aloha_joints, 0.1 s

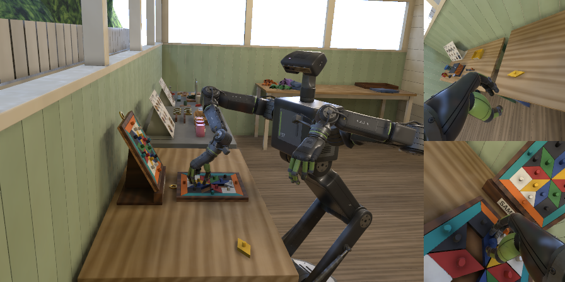R joints 102 30 -122 116 48 -69 108, 477 -112 35, 0 -1 -100, 99 -14 0, 25, tips 15 25 124, 24 65 125, 6 65 125, -10 40 65, -21 39 58. L joints 57 102 -36 135 79 -80 58, 347 393 224, 0 -1 -100, -94 -34 0, 31, tips 15 -24 124, 24 -70 125, 6 -70 125, -10 -40 66, -21 -39 59. Torso joints 359. Base. Camera 1117 1304 666, -42 -86 -27, -90 43 3
[0.992, 1.774, -0.624, 2.351, 1.375, -1.398, 1.013, 0.32, 0.015, -0.024, 0.124, 0.024, -0.070, 0.125, 0.006, -0.070, 0.125, -0.010, -0.040, 0.066, -0.021, -0.039, 0.059, 1.787, 0.532, -2.135, 2.025, 0.839, -1.204, 1.883, 0.26, 0.015, 0.025, 0.124, 0.024, 0.065, 0.125, 0.006, 0.065, 0.125, -0.010, 0.040, 0.065, -0.021, 0.039, 0.058, 0.359, 0.000, 0.000, 0.000]

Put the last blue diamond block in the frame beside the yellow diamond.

[0.992, 1.774, -0.624, 2.351, 1.375, -1.398, 1.013, 0.32, 0.015, -0.024, 0.124, 0.024, -0.070, 0.125, 0.006, -0.070, 0.125, -0.010, -0.040, 0.066, -0.021, -0.039, 0.059, 1.789, 0.532, -2.133, 2.026, 0.842, -1.205, 1.882, 0.11, 0.016, 0.036, 0.122, 0.023, 0.061, 0.124, 0.006, 0.061, 0.124, -0.010, 0.040, 0.063, -0.020, 0.039, 0.057, 0.359, 0.000, 0.000, 0.000]
